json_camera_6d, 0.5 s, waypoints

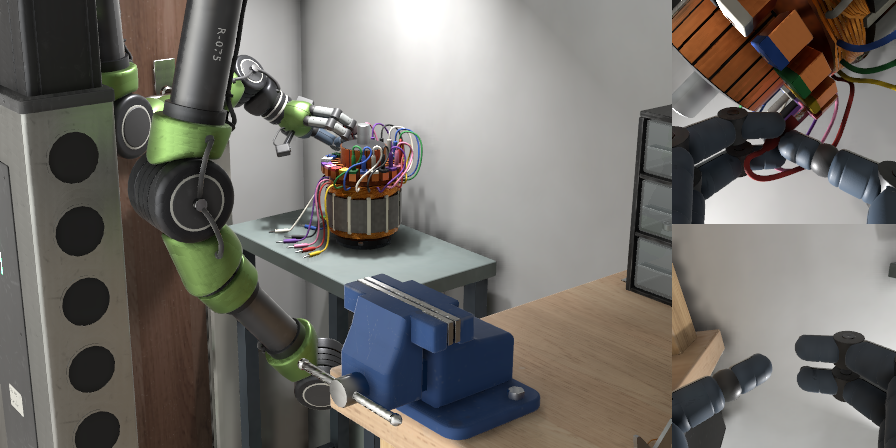R 197 173 1596, 77 -21 60, -64 -24 73, 14, tips 0 -16 130, 12 15 131, -12 15 131. L 36 -155 2033, 92 34 -21, 7 37 92, 0, tips 0 5 128, 12 -8 131, -12 -5 131. Base. Camera 672, -1 -95 -32
{"right": {"position": [0.197, 0.173, 1.596], "rotation": [0.005, 0.947, 0.321, -0.638, -0.244, 0.731], "gripper": 0.014, "thumb": [0.000, -0.016, 0.130], "index": [0.012, 0.015, 0.131], "middle": [-0.012, 0.015, 0.131]}, "left": {"position": [0.036, -0.155, 2.033], "rotation": [-0.390, 0.864, -0.319, 0.074, 0.375, 0.924], "gripper": 0.000, "thumb": [0.000, 0.005, 0.128], "index": [0.012, -0.008, 0.131], "middle": [-0.012, -0.005, 0.131]}, "base": [0.000, 0.000, 0.000]}

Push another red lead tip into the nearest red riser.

{"right": {"position": [0.198, 0.173, 1.596], "rotation": [0.004, 0.947, 0.320, -0.638, -0.244, 0.731], "gripper": 0.014, "thumb": [0.000, -0.016, 0.130], "index": [0.012, 0.016, 0.130], "middle": [-0.012, 0.016, 0.131]}, "left": {"position": [0.038, -0.151, 2.034], "rotation": [-0.451, 0.837, -0.311, 0.049, 0.371, 0.927], "gripper": 0.000, "thumb": [0.000, 0.001, 0.126], "index": [0.012, -0.003, 0.129], "middle": [-0.012, -0.002, 0.129]}, "base": [0.000, 0.000, 0.000]}
